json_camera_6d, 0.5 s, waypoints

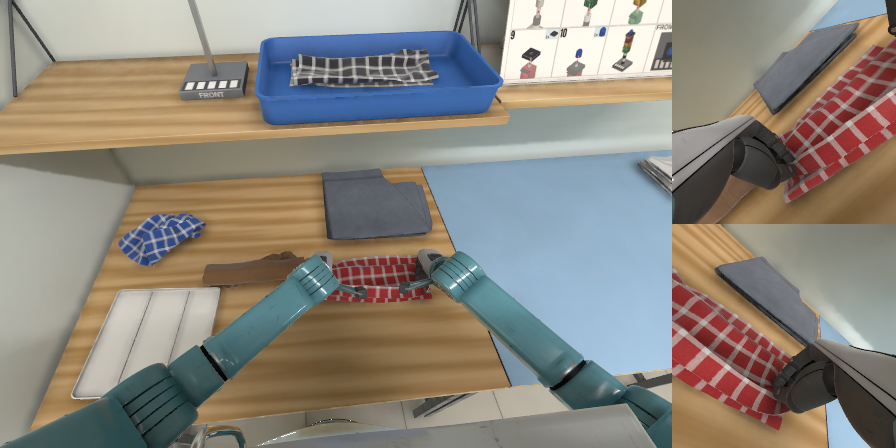R 207 141 736, 0 66 75, 10 -75 66, 0, tips 15 46 121, 21 54 124, 4 56 124. L -28 145 730, 0 66 75, 5 75 -66, 0, tips 15 -42 123, 21 -56 125, 5 -54 124. Base. Head -6 52. Camera 1469, 0 -62 -78
{"right": {"position": [0.207, 0.141, 0.736], "rotation": [-0.995, -0.072, 0.067, 0.098, -0.748, 0.657], "gripper": 0.000, "thumb": [0.015, 0.046, 0.121], "index": [0.021, 0.054, 0.124], "middle": [0.004, 0.056, 0.124]}, "left": {"position": [-0.028, 0.145, 0.730], "rotation": [0.999, -0.038, 0.030, 0.049, 0.752, -0.657], "gripper": 0.000, "thumb": [0.015, -0.042, 0.123], "index": [0.021, -0.056, 0.125], "middle": [0.005, -0.054, 0.124]}, "base": [0.000, 0.000, 0.000], "head": [-0.101, 0.900]}

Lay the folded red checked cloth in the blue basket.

{"right": {"position": [0.207, 0.146, 0.732], "rotation": [-0.995, -0.073, 0.066, 0.098, -0.753, 0.650], "gripper": 0.036, "thumb": [0.015, 0.021, 0.125], "index": [0.021, 0.072, 0.126], "middle": [0.004, 0.072, 0.125]}, "left": {"position": [-0.028, 0.150, 0.727], "rotation": [0.999, -0.039, 0.029, 0.049, 0.764, -0.643], "gripper": 0.037, "thumb": [0.015, -0.021, 0.124], "index": [0.021, -0.073, 0.125], "middle": [0.005, -0.073, 0.125]}, "base": [0.000, 0.000, 0.000], "head": [-0.100, 0.900]}
